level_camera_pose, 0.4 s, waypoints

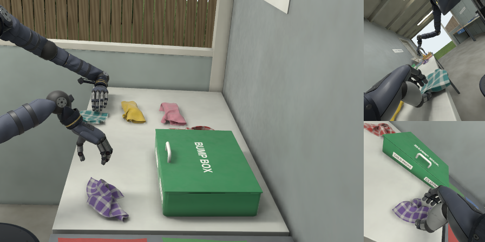R -234 704 1291, 0 100 0, 100 0 8, 53, tips 15 13 124, 21 81 125, 4 81 125, -13 81 121, -27 83 109. L -344 804 1945, 6 79 -61, -7 61 79, 24, tips 15 -28 124, 21 -67 125, 4 -66 125, -12 -64 122, -28 -65 109. Base. Camera 832, 3 39 92, 100 -8 0
R441676573500600500600500508053t500500500i500500500m500500500r500500500l500500500 L414701736506579439493561579024t500500500i500500500m500500500r500500500l500500500 B500500500

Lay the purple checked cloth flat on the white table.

L414701736505579439493561579023i500501501m499501500r500498500l500497500
